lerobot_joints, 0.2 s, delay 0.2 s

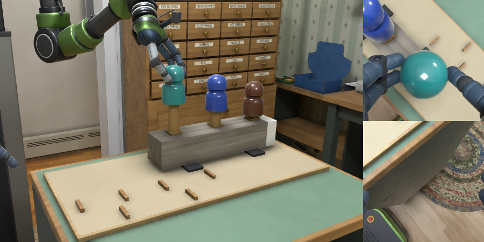R joints -11 4 91 48 -98 39, 516 -6 83, 39 43 -82, 80 -60 7, 126, tips 0 -75 146, 12 74 147, -12 74 147. L joints 31 -3 127 34 -87 99, 492 413 241, 38 34 -86, 67 -75 0, 48, tips 0 34 145, 12 -30 146, -12 -32 147. Torso joints 770. Base. Camera 1310 -27 433, -83 47 -32, 49 87 2
{"right_j1.pos": -10.6, "right_j2.pos": 4.2, "right_j3.pos": 90.5, "right_j4.pos": 48.1, "right_j5.pos": -97.5, "right_j6.pos": 38.6, "right_grip.pos": 100, "right_thumb_x.pos": 0.0, "right_thumb_y.pos": -74.8, "right_thumb_z.pos": 145.6, "right_index_x.pos": 11.5, "right_index_y.pos": 73.6, "right_index_z.pos": 146.7, "right_middle_x.pos": -11.5, "right_middle_y.pos": 73.6, "right_middle_z.pos": 146.7, "left_j1.pos": 30.9, "left_j2.pos": -3.1, "left_j3.pos": 126.8, "left_j4.pos": 33.8, "left_j5.pos": -86.6, "left_j6.pos": 98.7, "left_grip.pos": 38, "left_thumb_x.pos": 0.0, "left_thumb_y.pos": 34.3, "left_thumb_z.pos": 145.0, "left_index_x.pos": 11.5, "left_index_y.pos": -30.1, "left_index_z.pos": 146.2, "left_middle_x.pos": -11.5, "left_middle_y.pos": -31.9, "left_middle_z.pos": 146.8, "t1.pos": 769.9, "forward.pos": 0.0, "left.pos": 0.0, "turn_left.pos": 0.0}

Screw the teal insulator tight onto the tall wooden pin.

{"right_j1.pos": -10.7, "right_j2.pos": 4.3, "right_j3.pos": 90.4, "right_j4.pos": 48.1, "right_j5.pos": -97.5, "right_j6.pos": 38.6, "right_grip.pos": 100, "right_thumb_x.pos": 0.0, "right_thumb_y.pos": -74.8, "right_thumb_z.pos": 145.6, "right_index_x.pos": 11.5, "right_index_y.pos": 73.6, "right_index_z.pos": 146.8, "right_middle_x.pos": -11.5, "right_middle_y.pos": 73.6, "right_middle_z.pos": 146.8, "left_j1.pos": 10.1, "left_j2.pos": 3.6, "left_j3.pos": 119.1, "left_j4.pos": -23.6, "left_j5.pos": -78.8, "left_j6.pos": 163.4, "left_grip.pos": 33, "left_thumb_x.pos": 0.0, "left_thumb_y.pos": 28.9, "left_thumb_z.pos": 144.2, "left_index_x.pos": 11.5, "left_index_y.pos": -26.0, "left_index_z.pos": 145.4, "left_middle_x.pos": -11.5, "left_middle_y.pos": -27.2, "left_middle_z.pos": 145.7, "t1.pos": 769.9, "forward.pos": 0.0, "left.pos": -0.2, "turn_left.pos": 0.0}
